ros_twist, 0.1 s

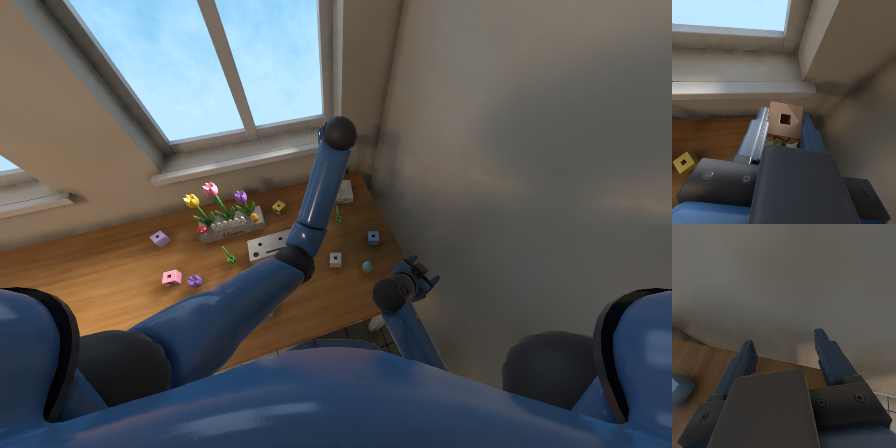R 363 -264 854, 51 -64 -57, -79 -62 0, 72. L 721 10 1054, 79 8 -60, 10 -100 0, 37. Base. Head 0 56. Camera 101 0 1492, 56 0 -83, 0 -100 0

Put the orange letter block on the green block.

right_twist: {linear: {x: 0.000, y: 0.000, z: 0.000}, angular: {x: 0.00, y: 0.00, z: 0.00}}
right_gripper: {position: 0.072}
left_twist: {linear: {x: -0.004, y: 0.000, z: -0.063}, angular: {x: 0.00, y: 0.00, z: 0.00}}
left_gripper: {position: 0.024}
cmd_vel: {linear: {x: 0.000, y: 0.000}, angular: {z: 0.00}}
head: {pan: 0.00, tilt: 0.00}
